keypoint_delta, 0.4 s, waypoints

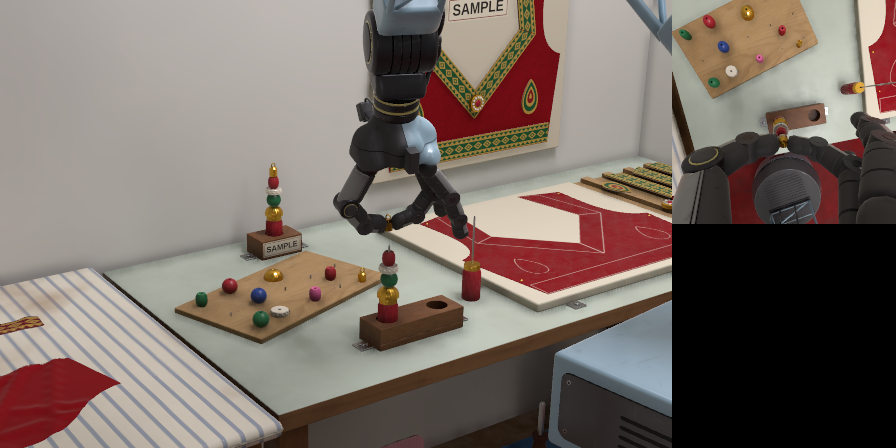R 76 525 1457, -2 97 22, 93 -6 36, 8, tips 0 -18 157, 30 95 176, 0 13 159, -30 95 176. Camera 696, 0 34 94, 100 0 0

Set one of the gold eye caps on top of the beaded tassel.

R502498492510501501495501495t500503499i500499501m500495498
